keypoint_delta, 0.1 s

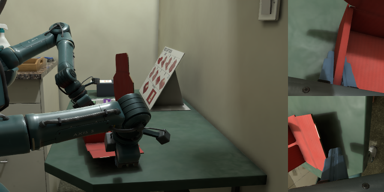R -58 337 718, -18 79 59, 21 62 -76, 0. L -161 362 1104, 58 81 7, 28 -12 -95, 9. Base. Camera 1185, 0 23 97, 100 -1 0

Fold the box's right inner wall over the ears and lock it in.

R500500501499498502501503495 L499503501502498504505498495
